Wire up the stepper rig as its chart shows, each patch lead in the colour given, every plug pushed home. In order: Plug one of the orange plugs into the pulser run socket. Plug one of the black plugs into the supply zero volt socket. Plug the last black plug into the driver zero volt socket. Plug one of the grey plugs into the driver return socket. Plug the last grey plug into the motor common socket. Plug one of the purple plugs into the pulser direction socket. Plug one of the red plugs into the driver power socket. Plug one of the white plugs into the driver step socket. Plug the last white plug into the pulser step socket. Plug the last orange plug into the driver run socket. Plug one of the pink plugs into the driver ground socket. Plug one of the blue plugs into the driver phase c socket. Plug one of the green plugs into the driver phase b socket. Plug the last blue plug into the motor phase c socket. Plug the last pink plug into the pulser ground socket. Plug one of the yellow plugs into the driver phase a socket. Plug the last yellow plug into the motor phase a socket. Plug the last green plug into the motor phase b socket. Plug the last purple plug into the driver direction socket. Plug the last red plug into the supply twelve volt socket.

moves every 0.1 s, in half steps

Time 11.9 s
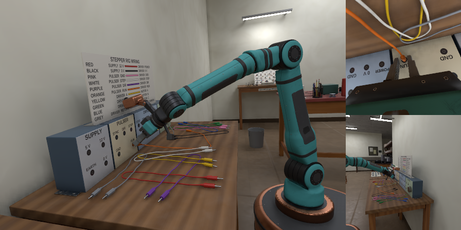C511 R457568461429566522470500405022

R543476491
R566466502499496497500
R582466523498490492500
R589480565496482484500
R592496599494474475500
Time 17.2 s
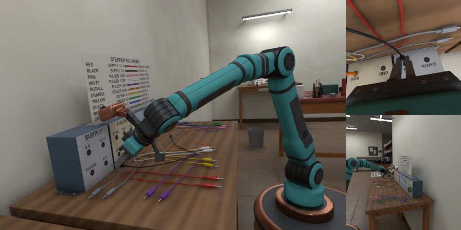C511 R449570413430568522471500404011

R496496502
hold
hold
hold
hold
hold
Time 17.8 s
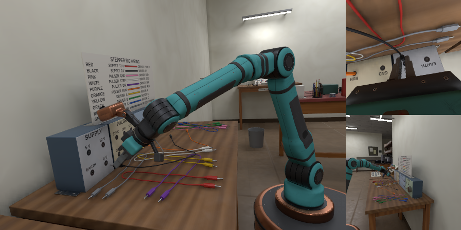C511 R449570413430568521471500404011

hold
hold
hold
hold
hold
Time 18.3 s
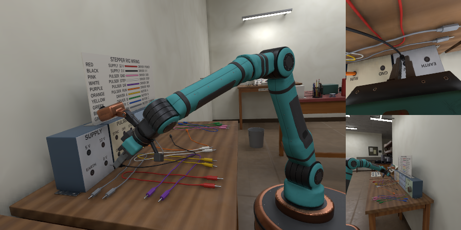C511 R449570413430568521471500404011

hold
R496490502
R491484504
R487484506
R487490506
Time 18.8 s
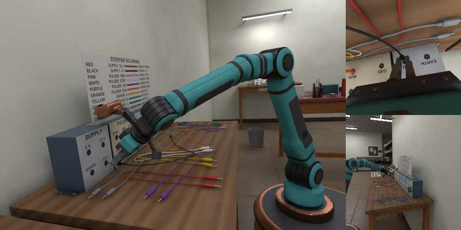C511 R447568414430568522471500404011

R487496506
R485496505
hold
R496496502
hold
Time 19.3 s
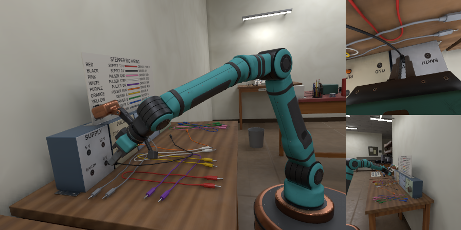C511 R444568415430568521471500404011

hold
R493496503
R487496506
R479496508
R480496509
R483496509
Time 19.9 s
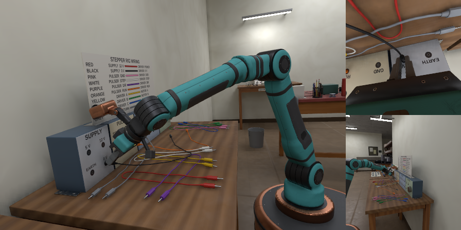C511 R442568415430569521471500404011

hold
R498496503
R503496502
R504496500
hold
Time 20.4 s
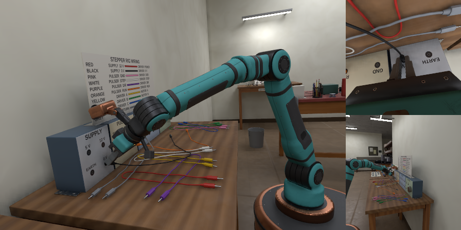C511 R441568415430568521471500404011

R503496502
hold
hold
R503496502502502501514
R503496502502502501511
hold
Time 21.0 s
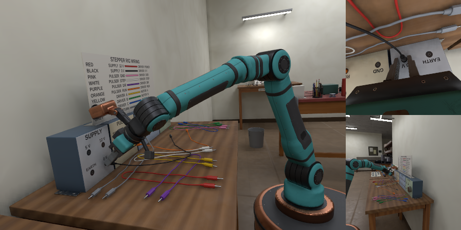C511 R441568416430568522470500405022

R502496501500500500500
R511492497
R526482492
R547472495
R563466507498504499500
R571470540499508497500
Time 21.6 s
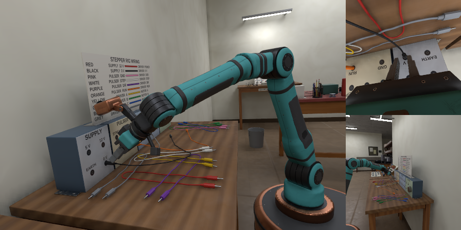C511 R448565415430568522470500405022

R568480580499514495500
R563490617499518495500
R561494639497520493500
R561496648497524493500
R562498649496528491500
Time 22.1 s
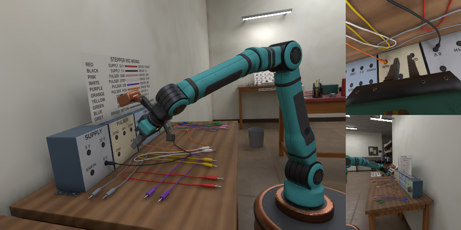C511 R462562440436571529458499409022

R563502647496534491500
R565502648494538490500
R567502649493546489500
R569502650489552487500
R567502649488560486500
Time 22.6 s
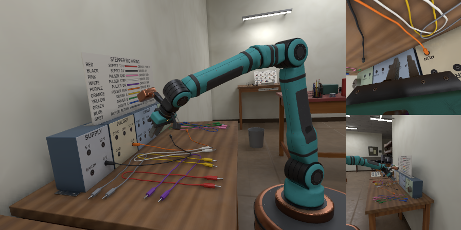C511 R475563473453577542432499426022

R566502651486564485500
R563502647485566486500
R561500639484562488500
R554500616486554492500
R544500589490542494500
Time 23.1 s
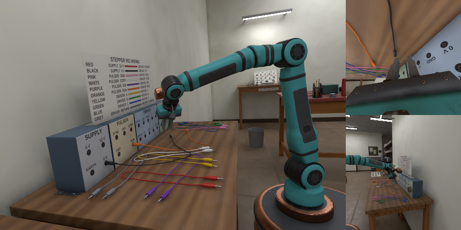C511 R488564504482586547406499465022

R531500558493528496500
R517498531497516498500
R508496514
hold
hold
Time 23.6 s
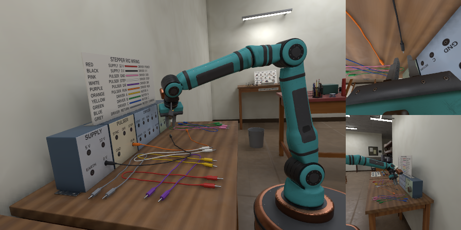C511 R492565512489588546403500478022

hold
R501512503512504503500
R499530506526508504500
R498550511543514507500
R497558512551516507500
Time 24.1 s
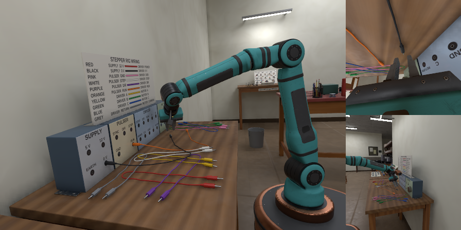C511 R492571514490579561401500483022

R499552509544512508500
R500540504527506505500
R502522504512502503500
R503508502504502500478
R502500501
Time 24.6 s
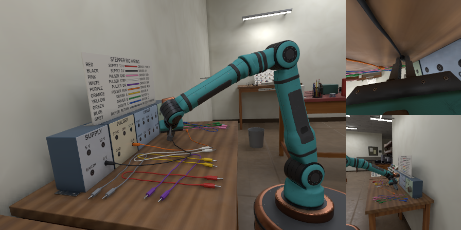C511 R491578515491567574401500488011

hold
R502498501
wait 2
R503478499491498499500
R503458499480494498500
R500428496472486497500
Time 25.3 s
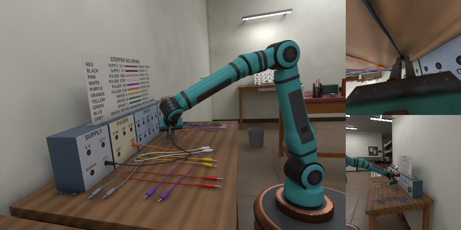C511 R491575514491570571401500487011

R496416488470474496500
R488418465483452497500
R481436442499430502500
R477460418512410507500
R472482406513400513500
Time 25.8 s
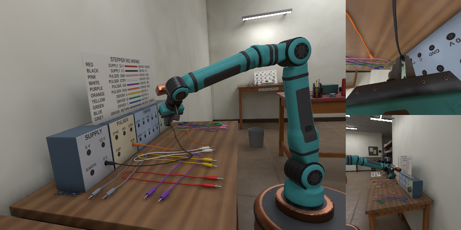C511 R488561506468577556414501450011

R471506401512398514500
R469526407510404518500
R461538428507422516500
R452542452504440512500
R443538482500464507500
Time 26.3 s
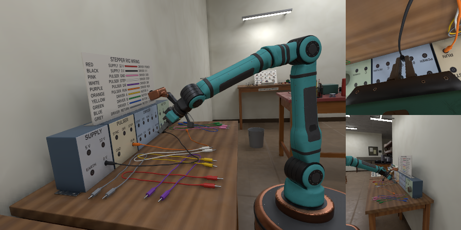C511 R479566488432568528463501407011

R444530499
R463516508
R481506505
hold
hold
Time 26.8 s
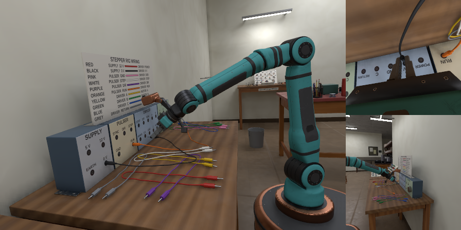C511 R471570488429567522470500405011

hold
R498492503
R494486506499500497500
R489486507
R487492506
R485494505
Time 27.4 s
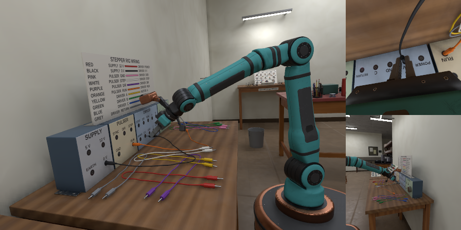C511 R469569489430568522470500405011

R487496506
R491496507
hold
hold
hold
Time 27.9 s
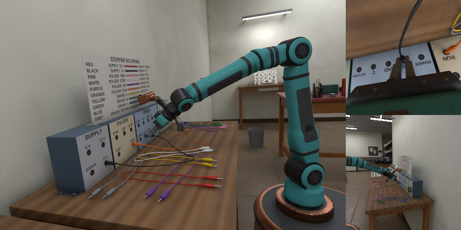C511 R467568489430568522470500405011

R495498504
R487496506
R480496509
R479496511
R482496510
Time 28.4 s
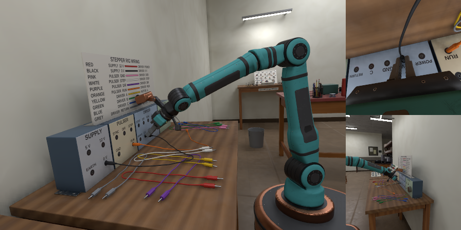C511 R465568490431569522470500405011

hold
R495496504
R501496503
R502496501
hold
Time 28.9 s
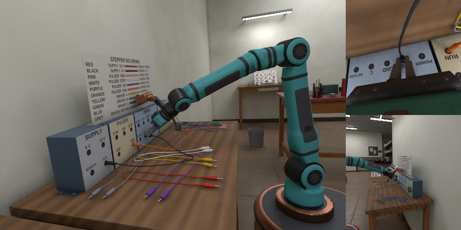C511 R465568490430568522470500405011

hold
R503496499500500500500
hold
hold
hold
R503496502500500500514
